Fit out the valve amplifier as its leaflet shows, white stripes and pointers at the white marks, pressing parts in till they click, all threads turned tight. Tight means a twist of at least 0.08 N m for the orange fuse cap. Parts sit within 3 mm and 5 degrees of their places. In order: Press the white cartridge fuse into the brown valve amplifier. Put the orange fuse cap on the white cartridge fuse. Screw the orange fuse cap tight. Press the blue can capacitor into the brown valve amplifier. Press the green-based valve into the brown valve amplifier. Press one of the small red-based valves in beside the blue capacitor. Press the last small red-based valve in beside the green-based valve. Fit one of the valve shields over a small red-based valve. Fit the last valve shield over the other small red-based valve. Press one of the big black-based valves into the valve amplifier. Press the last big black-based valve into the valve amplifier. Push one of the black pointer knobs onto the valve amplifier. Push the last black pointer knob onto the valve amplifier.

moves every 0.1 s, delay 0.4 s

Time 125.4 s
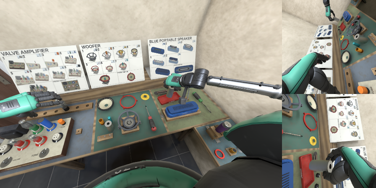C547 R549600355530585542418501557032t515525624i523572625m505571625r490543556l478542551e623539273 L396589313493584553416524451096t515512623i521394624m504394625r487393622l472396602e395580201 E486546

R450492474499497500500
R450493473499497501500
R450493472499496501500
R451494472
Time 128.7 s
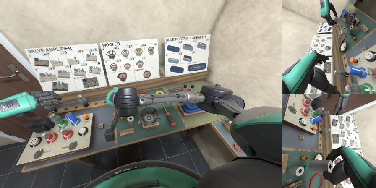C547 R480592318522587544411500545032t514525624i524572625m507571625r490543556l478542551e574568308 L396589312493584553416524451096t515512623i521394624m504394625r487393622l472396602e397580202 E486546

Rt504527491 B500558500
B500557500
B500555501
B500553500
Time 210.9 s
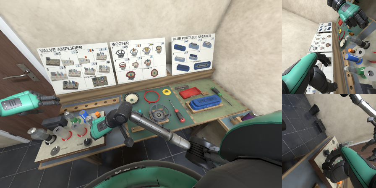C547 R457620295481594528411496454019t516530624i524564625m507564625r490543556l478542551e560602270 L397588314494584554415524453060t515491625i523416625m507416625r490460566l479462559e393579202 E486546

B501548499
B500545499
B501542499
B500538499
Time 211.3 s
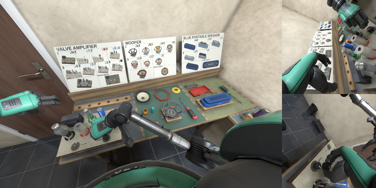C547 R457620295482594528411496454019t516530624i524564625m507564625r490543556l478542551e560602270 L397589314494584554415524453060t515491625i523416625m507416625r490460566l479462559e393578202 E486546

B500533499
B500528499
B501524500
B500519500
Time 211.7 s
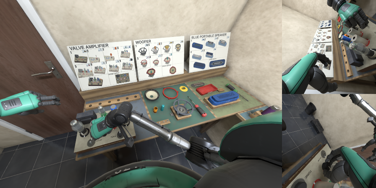C547 R457620295482594528411496454019t516530624i524564625m507564625r490543556l478542551e560602270 L397589314494584554415524453060t515491625i523416625m507416625r490460566l479462559e393578202 E486546

B500514500
B500508500
hold
hold
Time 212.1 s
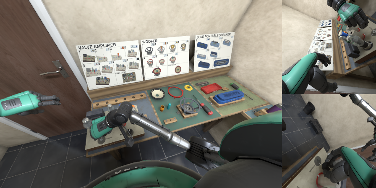C547 R457620295482594528411497454019t516530624i524564625m507564625r490543556l478542551e560602270 L397588314494584554415524453060t515491625i523416625m507416625r490460566l479462559e393579202 E486546

R502500500
R499502496
R497505493500499500500
R496510492
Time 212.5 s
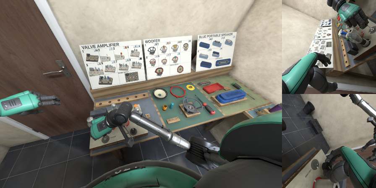C547 R457620295482594528411497454019t516530624i524564625m507564625r490543556l478542551e560602270 L397589314494584554415524453060t515491625i523416625m507416625r490460566l479462559e394578202 E486546

R498514494500498500500
R500512497
R500508499
R500504500
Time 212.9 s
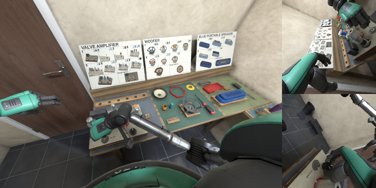C547 R456621293481594528411496454019t516530624i524564625m507564625r490543556l478542551e560602269 L397588314494584554415524453060t515491625i523416625m507416625r490460566l479462559e393578202 E486546

hold
hold
hold
R499499501498501498500
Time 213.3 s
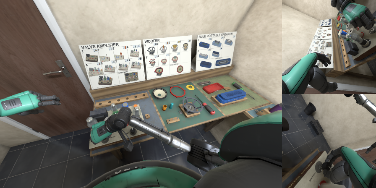C547 R456626292481594528412496452019t516530624i524564625m507564625r490543556l478542551e560603268 L397588314494584554415524453060t515491625i523416625m507416625r490460566l479462559e393578202 E486546

R497500501496502496500e492497510
R497503501496502496500
R499507501e501497509
R500508500e504498505
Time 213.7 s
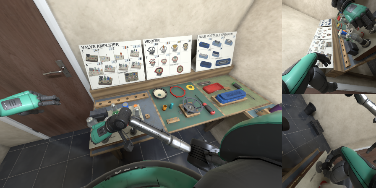C547 R456626292481594528412496452019t516530624i524564625m507564625r490543556l478542551e561603268 L397588314494584554415524453060t515491625i523416625m507416625r490460566l479462559e393578202 E486546

R500507500
R500507499
R500508500
R500506500
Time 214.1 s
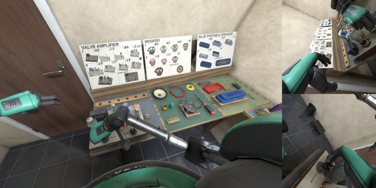C547 R455628292486596524411498454019t516530624i524564625m507564625r490543556l478542551e559602271 L397588314494584554415524453060t515491625i523416625m507416625r490460566l479462559e393578202 E486546

hold
hold
hold
Rt503527490
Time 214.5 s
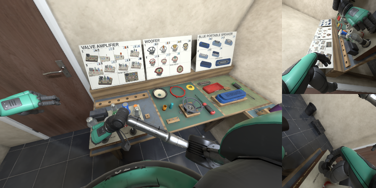C547 R455631292486596524411498454019t516530624i524564625m507564625r490543556l478542551e560601271 L397588314494584554415524453060t515491625i523416625m507416625r490460566l479462559e393578202 E486546

Rt503529488i497483494m499487494
Rt503531488m499486494
R500501500t503531487
R500505500
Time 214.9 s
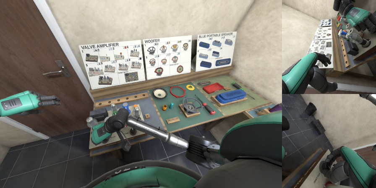C547 R455632292486596524411498454019t516530624i524564625m507564625r490543556l478542551e560601271 L397588314494584554415524453060t515491625i523416625m507416625r490460566l479462559e393578202 E486546

R500508500
R501510500
R501511500
R501511500
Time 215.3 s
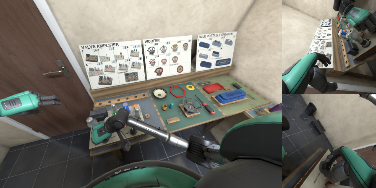C547 R455632292486596524411498454019t515530624i524564625m506563625r490543556l478542551e560601271 L397588314494584554415524453060t515491625i523416625m507416625r490460566l479462559e393578202 E486546

hold
Rt504532486i498485495m499486494
hold
Rt503525491i498489496m500490496
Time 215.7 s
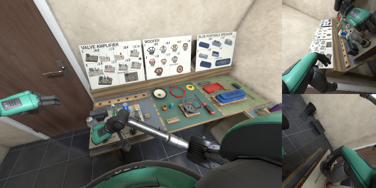C547 R455633292485596524411497454018t514530624i524564625m506563624r490543556l478542551e560602271 L397588314494584554415524453060t515491625i523416625m507416625r490460566l479462559e392579202 E486546

R500505500t501509498i499496499m500496499
R500501500t500499500i500501500m501500500
Rt500499500i500501500m500501500
Rt500499500i500502500m500502500
R501501500t500499500i500502500m500502500
Rt501494500i500506500m500506500r500499501l500499501
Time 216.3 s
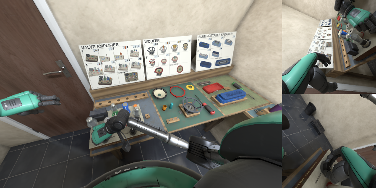C547 R455633292485596524411498454020t514528624i524564625m506563624r490543556l478542551e560602271 L397588314494584554415524453060t515491625i523416625m507416625r490460566l479462559e393579202 E486546

Rt501491500i500509500m500509500r500499504l500500503
Rt501494500i500507500m500507500l500499503
Rm500504501r500499507l501498506
R501495501t500496500i500504500m500504501r500499505
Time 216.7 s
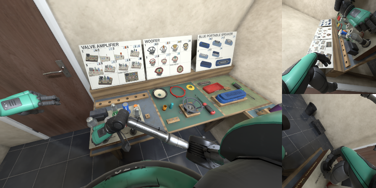C547 R455633292486596524411498454024t514526624i524566625m506566624r490543556l478542551e560602271 L397588314494584554415524453060t515491625i523416625m507416625r490460566l479462559e393578202 E486546

R502488501t500491501i500509501m500509501r500499504l500500503
R510484501t500491500i500509500m500509500r500500502l500500502
R524484501
R538486502r500500501
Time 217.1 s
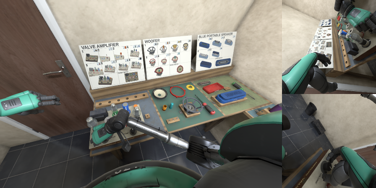C547 R455633292486596524411498454040t515519624i524574625m506574625r490541561l478540555e560602271 L397588314494584554415524453060t515491625i523416625m507416625r490460566l479462559e393578202 E486546

R548486505
R553486508
R554485510e548485495
R553484513e546482494
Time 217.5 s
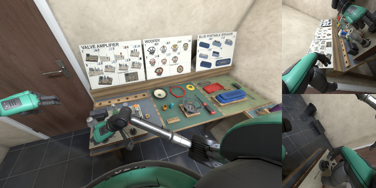C547 R460628292486596524411498454058t514510624i524584625m506584625r490541565l478539559e564601272 L397588314494584554415524453060t515491625i523416625m507416625r490460566l479462559e393578202 E486546

R552482516
R550480519
R548479522
R547478524500502500500
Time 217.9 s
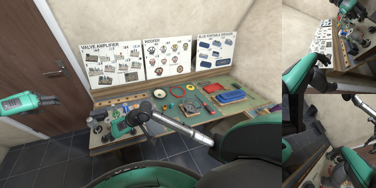C547 R480621295485596524411498454060t515509624i524584625m506584625r490540566l478539559e583596270 L397588314494584554415524453060t515491625i523416625m507416625r490460566l479462559e393578202 E486546

R546477526501505502500
R544477529503509504500e533469483
R543478531504512506500e528473477
R541479533504514506500e521480475
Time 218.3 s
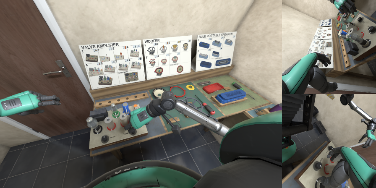C547 R501613303485596524411498454060t515509624i524584625m506584625r490540566l478539559e600586269 L397588314494584554415524453060t515491625i523416625m507416625r490460566l479462559e393579202 E486546

R540480536504514507500e512491476
R538481540505514507500e503501480
R536484542505515507500
R533485543504514506500
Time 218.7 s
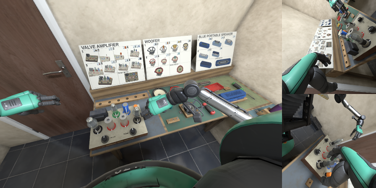C547 R519604314483594529407494464060t515509624i524584625m506584625r490540566l478539559e614573262 L397588314494584554415524453060t515491625i523416625m507416625r490460566l479462559e393579202 E486546

R530488542504513506500
R525491538504512505500
R520494532503510504500
R514495525503508503500
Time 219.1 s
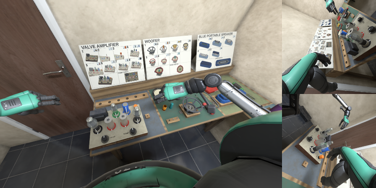C547 R535595330480590539403486483060t515509624i524584625m506584625r490540566l478539559e617572254 L397588314494584554415524453060t515491625i523416625m507416625r490460566l479462559e393578202 E486546

R509497517502505502500
R505499509501503501500
hold
hold
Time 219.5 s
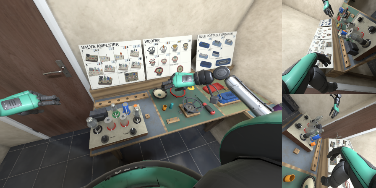C547 R545591346480587546402479498060t515509624i524584625m506584625r490540566l478539559e615574255 L397588314494584554415524453060t515491625i523416625m507416625r490460566l479462559e393578202 E486546

hold
hold
hold
hold
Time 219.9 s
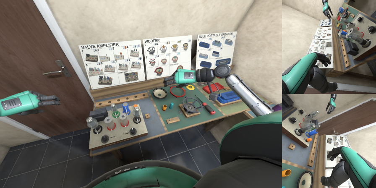C547 R548591350481585548403477502060t515509624i524584625m506584625r490540566l478539559e615574256 L397588314494584554415524453060t515491625i523416625m507416625r490460566l479462559e393578202 E486546

hold
hold
hold
hold
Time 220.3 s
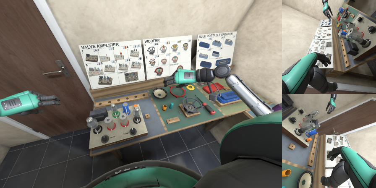C547 R548591350481585549403477502060t515509624i524584625m506584625r490540566l478539559e615574256 L397588314494584554415524453060t515491625i523416625m507416625r490460566l479462559e393578202 E486546

hold
hold
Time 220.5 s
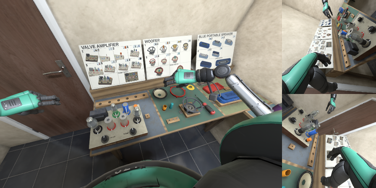C547 R548591350481585549403477502060t515509624i524584625m506584625r490540566l478539559e615574256 L397588314494584554415524453060t515491625i523416625m507416625r490460566l479462559e393578202 E486546

hold
hold
hold
hold
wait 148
done
